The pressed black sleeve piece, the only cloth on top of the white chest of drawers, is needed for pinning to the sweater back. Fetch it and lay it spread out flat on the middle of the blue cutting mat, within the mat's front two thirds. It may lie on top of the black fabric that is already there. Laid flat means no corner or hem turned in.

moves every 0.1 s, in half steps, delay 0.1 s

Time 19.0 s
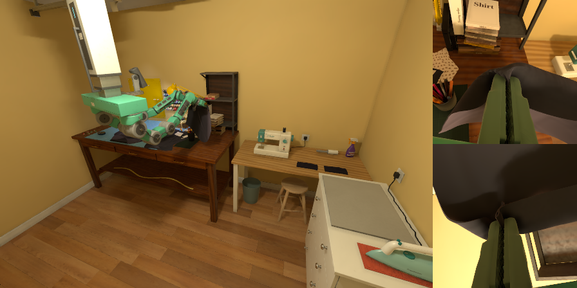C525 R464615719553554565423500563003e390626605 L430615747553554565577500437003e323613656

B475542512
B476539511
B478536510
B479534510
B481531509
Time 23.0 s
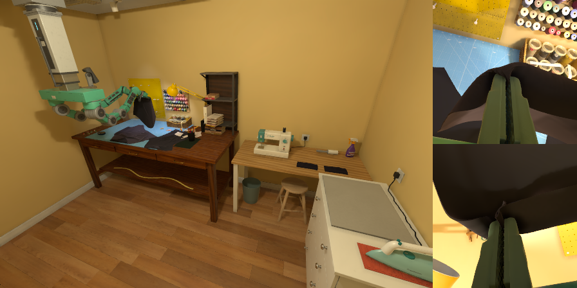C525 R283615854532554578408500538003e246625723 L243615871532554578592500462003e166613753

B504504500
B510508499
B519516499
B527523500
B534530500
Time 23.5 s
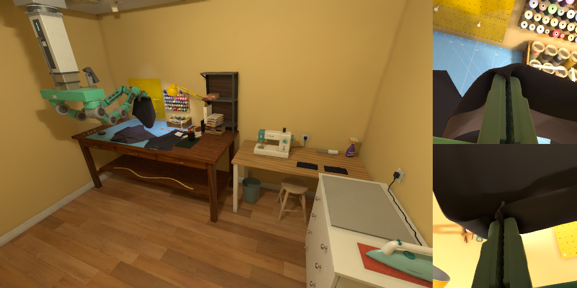C525 R280615865532554578408500538003e243625732 L239615882532554578592500462003e164613761

B540535499
B545539499
B549542499
B552545499
B554546498
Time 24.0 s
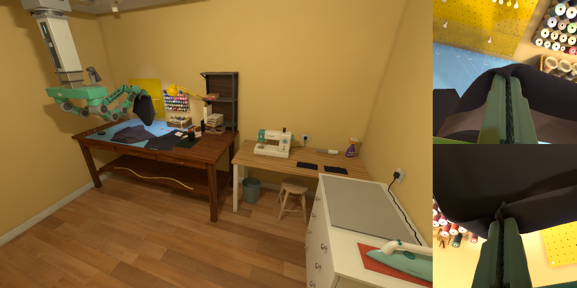C525 R270615896532554578408500538003e233625761 L230615912532554578592500462003e154613791

B554545498
B552544499
B538541499
B516538499
B500532499
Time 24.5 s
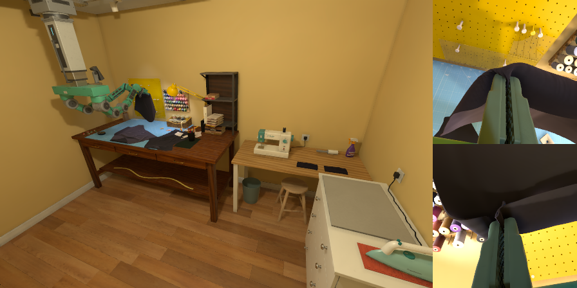C525 R260614921533553578408500539003e221625789 L219614938533553578592500461003e142613820

B497527499
B499521500
B500515500
B500507500
hold
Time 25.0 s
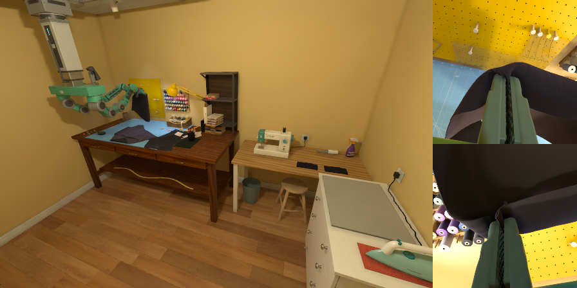C525 R250615923533554578408500539003e211625792 L210615940533554578592500461003e132613823

hold
hold
hold
hold
hold
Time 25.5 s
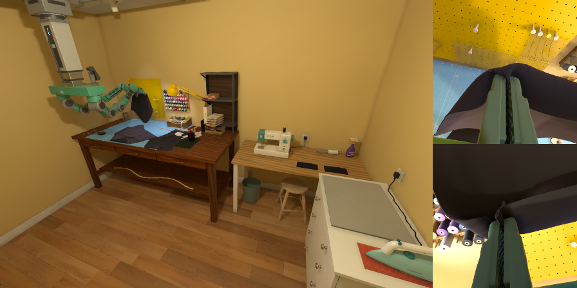C525 R251615923533554578408500539003e211625792 L210615940533554578592500461003e132613823

hold
hold
hold
hold
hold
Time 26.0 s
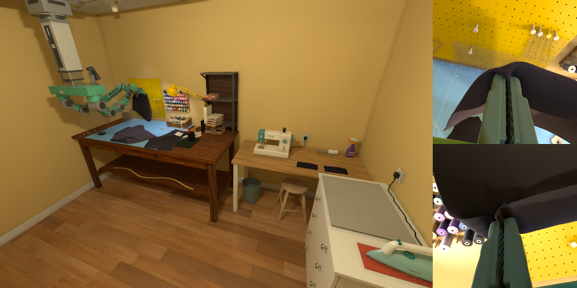C525 R251615923533554578408500539003e211625792 L210615940533554578592500461003e132613823

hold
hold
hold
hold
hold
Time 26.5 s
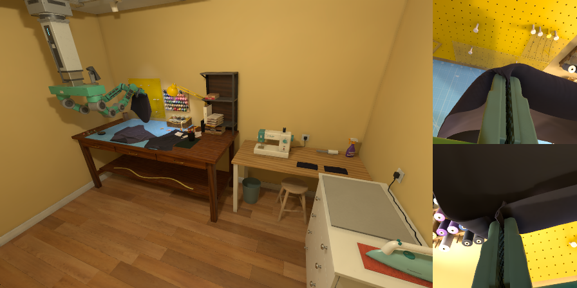C525 R251615923533554578408500539003e211625792 L210615940533554578592500461003e132613823

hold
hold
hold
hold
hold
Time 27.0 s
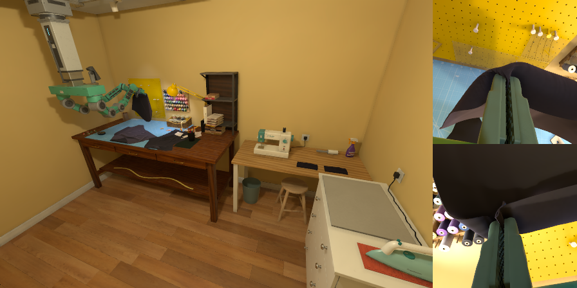C525 R251615923533554578408500539003e211625792 L210615940533554578592500461003e132613823

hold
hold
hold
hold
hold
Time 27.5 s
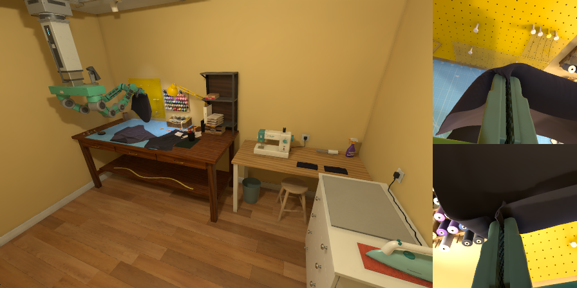C525 R251615923533554578408500539003e211625792 L210615940533554578592500461003e132613823

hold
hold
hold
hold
R500502500 L500502500
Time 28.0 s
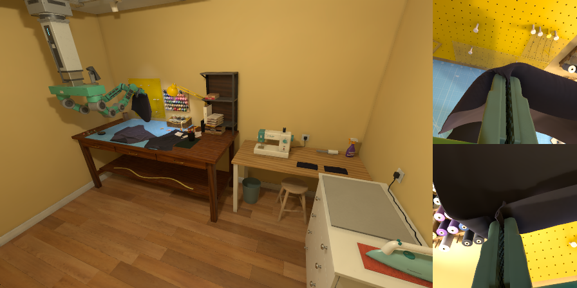C525 R251615923533554578408500539003e211625792 L210615940533554578592500461003e132613823

R501510498 L501512498
R502524497 L503526495
R504548486496500502500 L504550486496500502500
R503572476493500503500 L504572474493500503500
R498588458488500504500 L499588457488500504500
